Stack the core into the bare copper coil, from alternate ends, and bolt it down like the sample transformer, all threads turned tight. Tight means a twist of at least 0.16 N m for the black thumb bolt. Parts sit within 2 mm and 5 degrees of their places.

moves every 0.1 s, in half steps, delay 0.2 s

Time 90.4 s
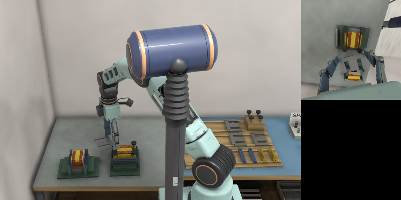C531 R454760598500600500529500404096e493648533

R485536490501514503500
R497522497499504502500
hold
hold
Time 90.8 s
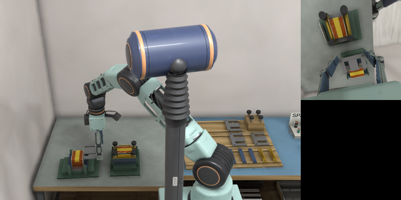C531 R446768594499600500509500400096e488652532

hold
R499512497501500498500
R498524495
R500534496
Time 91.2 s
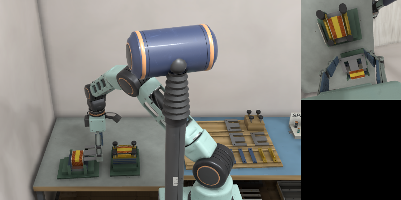C531 R446769594499600500509500400096e488653532

R501534498
R496526500
R488516498
R482506497
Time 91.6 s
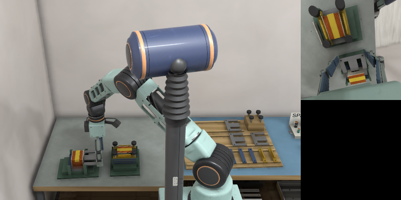C531 R446776593500600500509500400096e485656534

R477502498
R471500498
R469498497
R474498497
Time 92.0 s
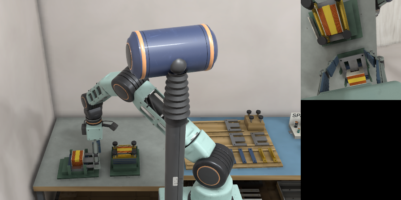C531 R441778593500600500509500400096e483659534

R482500497
R490500498
R496500499500500500510
R498500499500500500506
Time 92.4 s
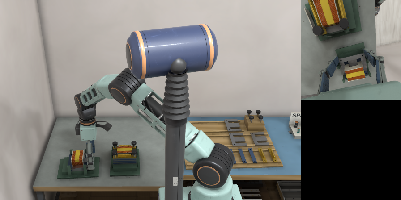C531 R436778592500600500509500400096e481661533

hold
hold
hold
hold
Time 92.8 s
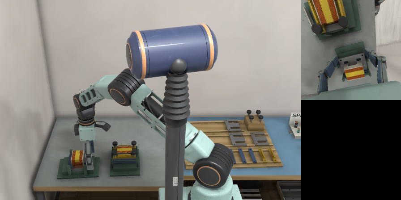C531 R436778592500600500509500400102e481661533

R502482501
R504458501
R518432503
R542420503
R580432509
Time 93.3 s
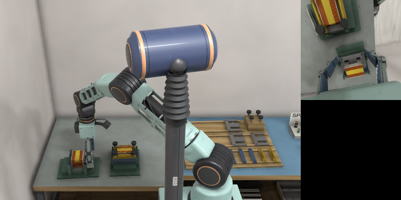C531 R437771592500600500509500400102e484656532

R611458512
R627482513
R631496515
R629500514
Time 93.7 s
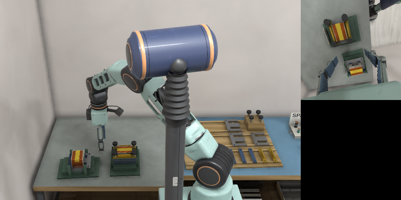C531 R456759594499600501509501400102e498643530

R629500514499502497500
R629500514e548476503
R630500512e545478504
R630498512500502500500e548480507
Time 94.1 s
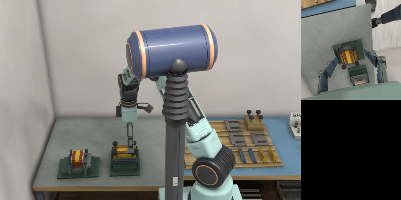C531 R485759597500600500508500400102e510636531

R629498514
R629500514
R627500513
R629500514
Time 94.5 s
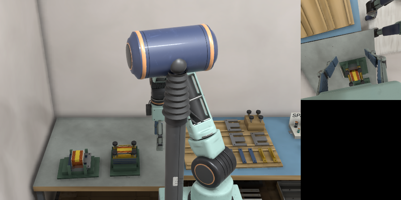C531 R514759600499600500507500400102e521632533

R629500514499502497500
R629502514
R629500514
R627500513
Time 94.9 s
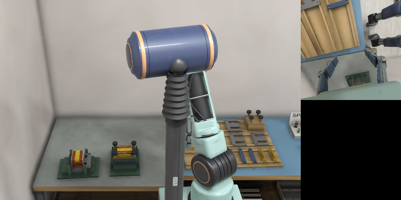C531 R543759603500600500507500400102e530632539

R627502513
R625512513501502498500
R619526512
R593554509
